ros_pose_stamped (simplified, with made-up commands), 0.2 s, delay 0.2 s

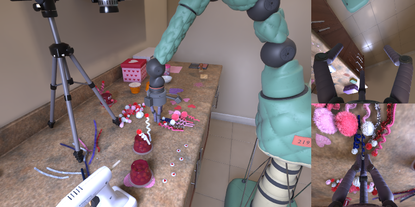R 233 -616 12, 0 0 -100, 76 65 0, 9. L 491 -63 292, 0 0 -100, 0 100 0, 102. Camera 877 -346 482, -80 -35 -48, -38 93 -4
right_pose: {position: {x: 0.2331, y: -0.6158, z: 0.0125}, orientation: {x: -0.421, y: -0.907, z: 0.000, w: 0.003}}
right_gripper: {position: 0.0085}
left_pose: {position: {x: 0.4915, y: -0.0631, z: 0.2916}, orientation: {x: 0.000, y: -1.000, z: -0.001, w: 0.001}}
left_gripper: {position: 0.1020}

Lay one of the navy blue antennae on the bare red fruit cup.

right_pose: {position: {x: 0.2333, y: -0.6161, z: 0.0124}, orientation: {x: -0.421, y: -0.907, z: 0.000, w: 0.002}}
right_gripper: {position: 0.0100}
left_pose: {position: {x: 0.4914, y: -0.0630, z: 0.2916}, orientation: {x: 0.000, y: -1.000, z: 0.000, w: 0.000}}
